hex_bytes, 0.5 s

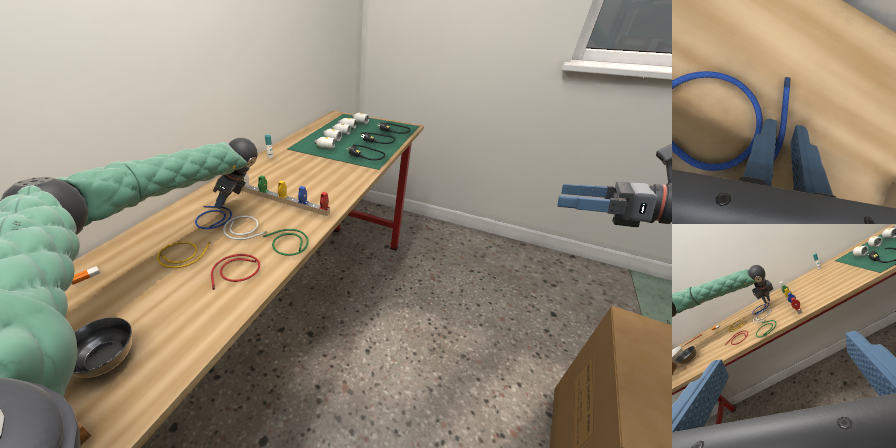R 451 340 574, -82 20 54, 58 24 78, 110. L -378 584 944, -50 86 8, 17 0 99, 16. Camera 1405, 0 58 82, 100 0 0

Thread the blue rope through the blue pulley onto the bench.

8037F97FB8008008000007DC7FC840800800800DBC
